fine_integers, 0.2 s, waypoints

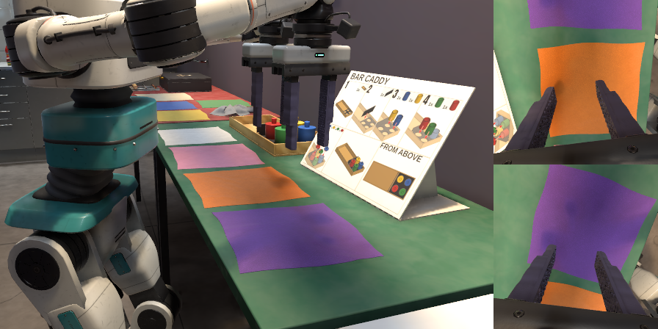R 499 -163 178, 0 1 -100, -86 -52 0, 55. L 419 29 176, -1 0 -100, -86 -51 1, 56. Base. Camera 487 -936 361, -12 95 -29, 99 13 1
49923,-16320,17768,-27293,15412,50,5521,41886,2895,17604,27237,-15531,-140,5620,0,0,0

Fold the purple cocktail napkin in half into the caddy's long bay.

49949,-16253,17775,-27317,15425,40,5521,41887,2938,17612,27232,-15523,-101,5620,-1,2,-790
